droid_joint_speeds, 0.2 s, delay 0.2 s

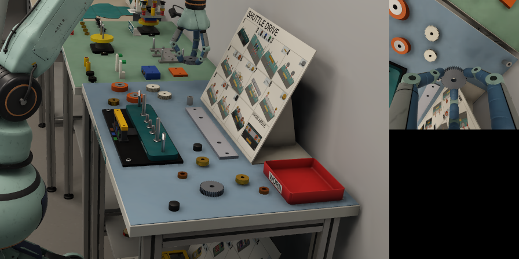R joints -26 20 74 -5 76 28, 481 228 115, -1 0 -100, 100 -1 -1, 43, tips 0 -29 146, 25 15 146, -26 15 146. Torso joints 147. Base. Camera -41 -1401 639, 29 87 -40, 95 -29 8

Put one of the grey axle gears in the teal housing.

[0.21, -0.53, 0.77, 0.03, -0.25, -0.20, 0.80, 0.000, 0.000, 0.000, 0.000, 0.000, 0.000, 0.000, 0.000, 0.000, 0.000, 0.000, 0.000, 0.00]
